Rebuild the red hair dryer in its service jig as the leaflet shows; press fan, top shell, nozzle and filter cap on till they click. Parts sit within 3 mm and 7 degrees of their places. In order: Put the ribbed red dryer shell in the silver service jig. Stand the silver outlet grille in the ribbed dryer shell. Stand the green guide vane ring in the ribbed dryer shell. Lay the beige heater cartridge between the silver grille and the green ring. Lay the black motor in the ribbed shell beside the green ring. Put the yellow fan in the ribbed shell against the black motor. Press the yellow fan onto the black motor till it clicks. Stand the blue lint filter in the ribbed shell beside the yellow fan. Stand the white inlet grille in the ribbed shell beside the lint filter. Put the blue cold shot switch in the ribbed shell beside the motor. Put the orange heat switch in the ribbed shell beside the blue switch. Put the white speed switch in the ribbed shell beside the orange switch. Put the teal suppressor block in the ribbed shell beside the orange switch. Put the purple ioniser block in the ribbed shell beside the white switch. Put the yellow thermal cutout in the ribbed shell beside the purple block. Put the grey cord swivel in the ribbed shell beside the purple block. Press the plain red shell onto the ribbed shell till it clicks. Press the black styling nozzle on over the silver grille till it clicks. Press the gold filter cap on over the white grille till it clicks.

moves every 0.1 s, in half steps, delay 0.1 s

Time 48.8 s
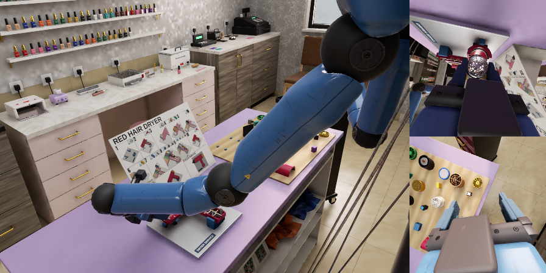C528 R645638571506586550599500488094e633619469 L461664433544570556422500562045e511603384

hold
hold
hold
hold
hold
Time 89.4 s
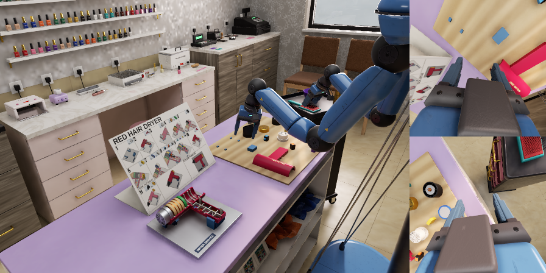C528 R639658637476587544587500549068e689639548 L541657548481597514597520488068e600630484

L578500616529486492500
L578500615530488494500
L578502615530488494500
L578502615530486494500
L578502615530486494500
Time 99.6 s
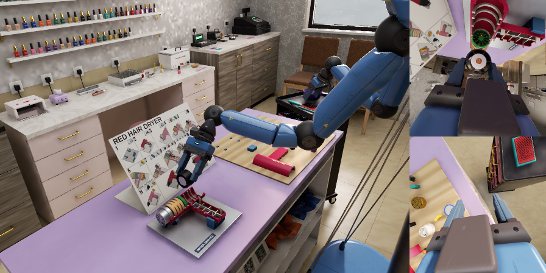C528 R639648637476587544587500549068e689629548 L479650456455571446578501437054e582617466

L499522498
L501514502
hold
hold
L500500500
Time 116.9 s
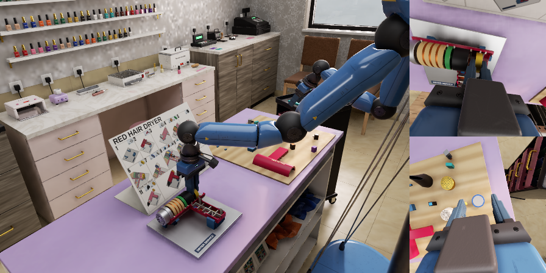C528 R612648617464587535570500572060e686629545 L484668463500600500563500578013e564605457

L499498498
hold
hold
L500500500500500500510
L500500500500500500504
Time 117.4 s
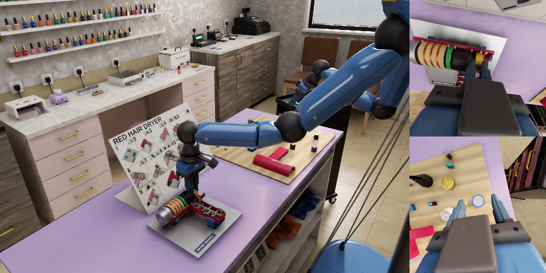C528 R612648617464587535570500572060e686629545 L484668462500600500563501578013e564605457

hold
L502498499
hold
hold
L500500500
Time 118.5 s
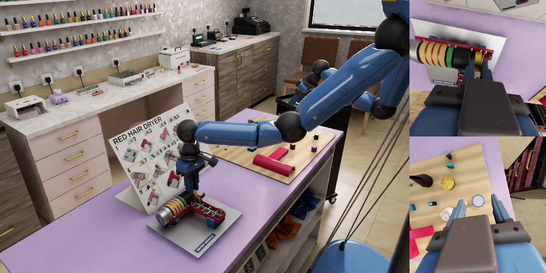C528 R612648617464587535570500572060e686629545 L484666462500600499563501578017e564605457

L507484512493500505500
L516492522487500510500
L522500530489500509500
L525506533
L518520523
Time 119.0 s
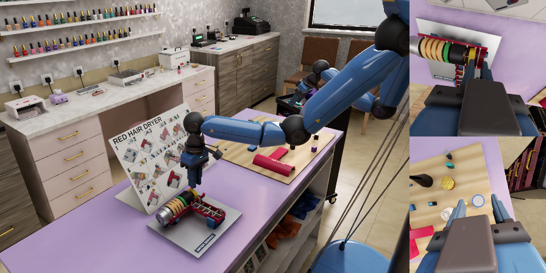C528 R612648617464587535570500572060e686629545 L487663467494600493563509577017e570609460

L509532511
L503536501
L496532495
L493520490
L490506487
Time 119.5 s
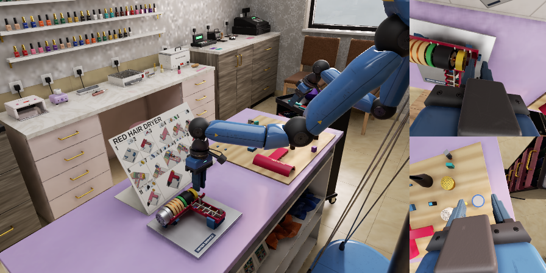C528 R612648617464587535570500572060e686629545 L489671469494600493563509577017e572611462

L490500487
L491500489
L493498490
L493498490
L492500491
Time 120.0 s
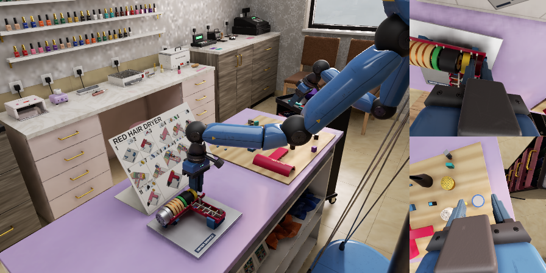C528 R612648617464587535570500572060e686629545 L487672466494600493563509577017e570609460

L492500491
L491500489
L490500487
L487500486
L487500484
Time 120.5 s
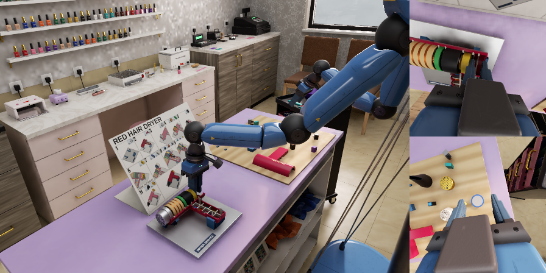C528 R612649617464587535570500572060e686629545 L486672466495600493563508577016e568608460

hold
L488502488
L495502493
L500502500
L505502507
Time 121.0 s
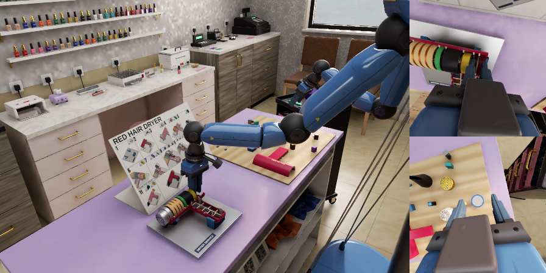C528 R612649617464587535570500572060e686629545 L486671466495600494563508577016e568608460

L508502509
L508500508
L504498505
hold
hold
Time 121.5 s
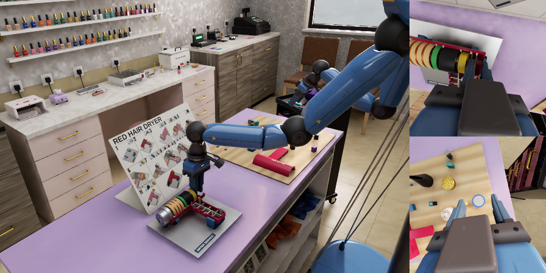C528 R612648616464587535570500572060e686629545 L488672467494600493563509577017e570610460

hold
hold
R499498498494508496508 L503480501503498501500
R499498498487518495500 L509456505503496503500
R499504498479530492500 L524434516506492508500
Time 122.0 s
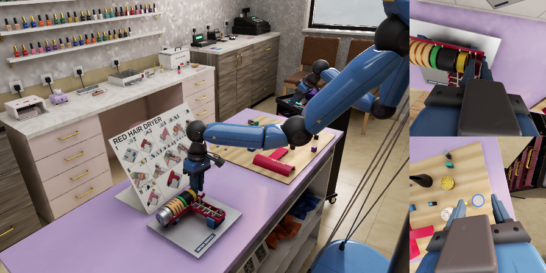C528 R612648616466588534571500570060e685629546 L488670467494600493562509578017e571610461

R498516496472540486500 L540424528512488517500
R498524496470544485500 L559428540518482523500
R498530494468544486500 L570438546523476527500
R498538494468542486500 L579452551524472531500
R498544494472540486500 L582464554526472535500
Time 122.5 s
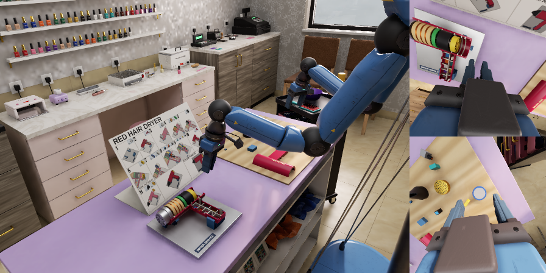C528 R611653616487597519592505539068e674626555 L500652476477597504549508587017e588621460

R499550494477534488500 L572482545523476529500
R499552494482526493500 L554496534518482521500
R497546497487518495500 L531506521512490512500
R497536499494510496500 L513512510507496506500
R497522499 L503510503
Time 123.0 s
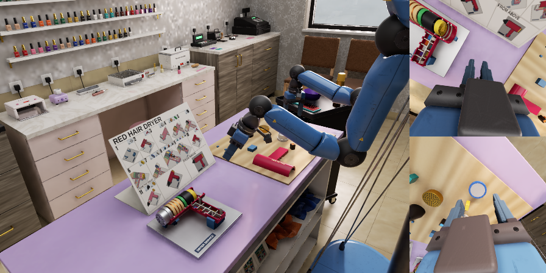C528 R611667614500600501599500511068e668623561 L516647486453587514530501595017e614629457

R499514498
R499508498
hold
hold
hold
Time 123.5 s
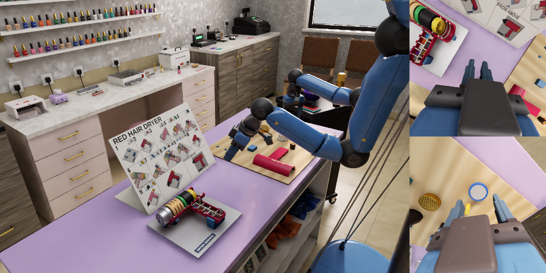C528 R610671614500600500600499509068e668623561 L517648486452587515529500596017e615629457

hold
R503518501498502501500
R503536503
R503546501
R502548499501500502500
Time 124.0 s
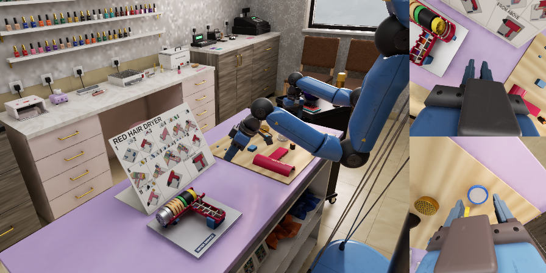C528 R610676614500600499600500508068e669623561 L517649486452587515529500596017e615629457

R502536499
R500522500
R500510500
hold
hold
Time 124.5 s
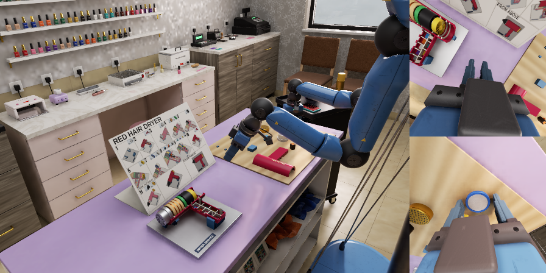C528 R611683614499600500600501508068e669623560 L517648486452587515529500596017e615629457

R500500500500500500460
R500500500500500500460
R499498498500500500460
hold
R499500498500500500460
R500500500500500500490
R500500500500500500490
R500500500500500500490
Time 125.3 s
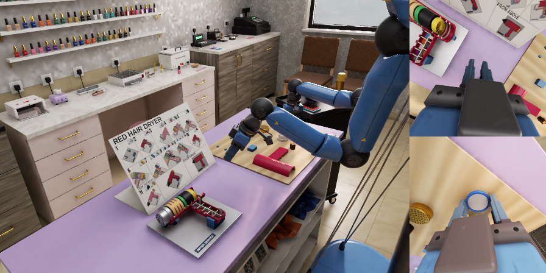C528 R611683614499600500600501508054e669623560 L517648486452587515529500596017e615629457

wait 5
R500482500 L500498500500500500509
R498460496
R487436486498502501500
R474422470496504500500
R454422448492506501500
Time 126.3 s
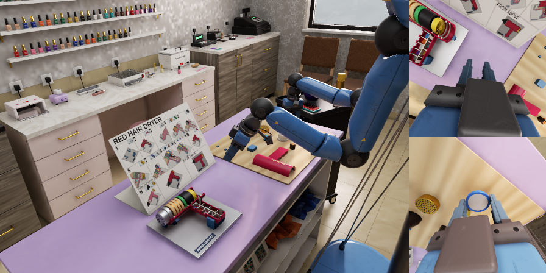C528 R608673612499600499600501507054e669623560 L517648487452587514529500596026e615629457

R436430432488506503500
R425442421486508504500
R420452415487510506500
R418460411487510506500
R418464411485510506500 L503498501502500499500
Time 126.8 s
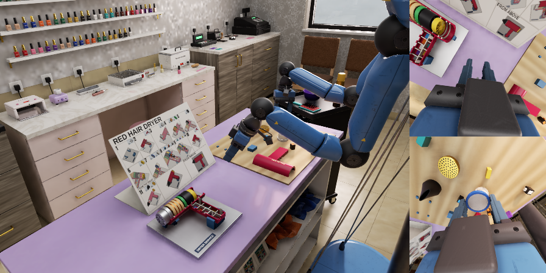C528 R590656592495599489600505499054e660620559 L517648486452587514529500596026e615629457

R416470410485510504500 L504486509508502494500
R416474410485510504500 L508474518515506489500
R413478409485510506500 L509472527523510483500
R413482409485510506500 L512478534530510478500
R413484409485510506500 L514484538534512477500
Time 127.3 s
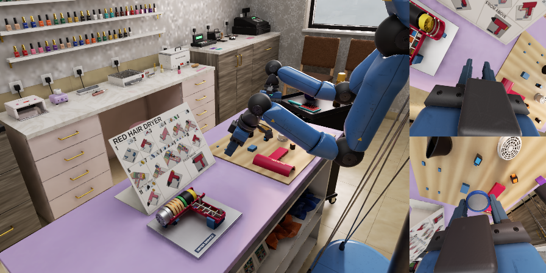C528 R567649567489597477599508489054e647614555 L519643491462588529533484593026e611629457

R415486408485510506500 L514488538534512477500
R415488408485512506500 L513488536534512477500
R414492411488512507500 L516490537534512477500
R418498416488510507500 L516492537534512477500
R428504424487508506500 L515494535534512477500
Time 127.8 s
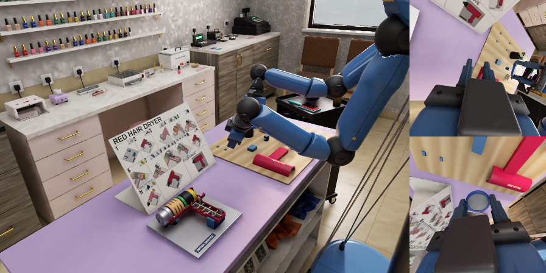C528 R543646542482593466597511478054e633605549 L523640502486580559535449578026e604627457

R445508443491508504500 L514494533532512478500
R462510462493506505500 L515494535532512478500
R481510480 L515498535534512477500
R492510492 L515502535534512477500
R497506499 L517510539530512478500
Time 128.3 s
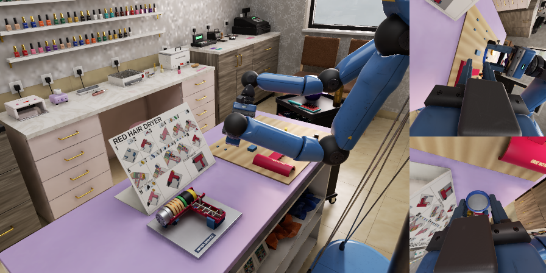C528 R532649530478590461596512473054e625597545 L526640511509558581528421554026e599626456

L516520543527510482500
L514524548517506488500
L512524547
L510518537
L508512523
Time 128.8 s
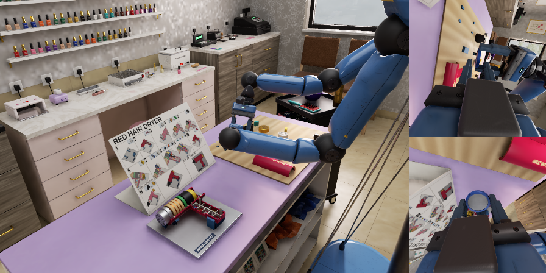C528 R532649530478590461595512473054e624596544 L530645523521543588521410538026e597625458

L503506512
hold
hold
hold
R500500500
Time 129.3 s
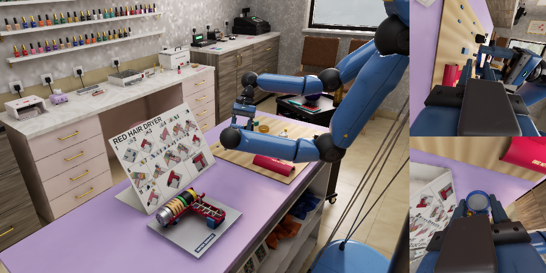C528 R532649530478590461596512473054e624596544 L531647526520543588522410539026e597625459

hold
L503498501500500500474
hold
L503498501501498502500
hold
hold
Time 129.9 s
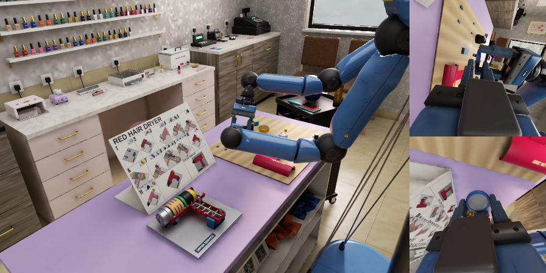C528 R532649530478590461596512473054e624596544 L531646526519543588522410539013e598625459

hold
hold
hold
hold
R502500499500500500514
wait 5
